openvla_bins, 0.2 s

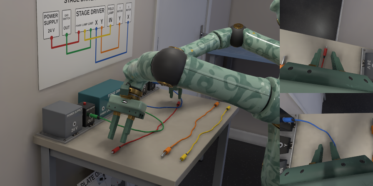R 149 9 1580, 7 66 74, 97 11 -19, 23. L -68 133 1140, -29 95 -14, -88 -20 43, 32. Base. Camera 541, 6 -95 -32

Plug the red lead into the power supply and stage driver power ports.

127 134 139 128 128 128 54 128 132 128 128 130 128 75 128 128 128
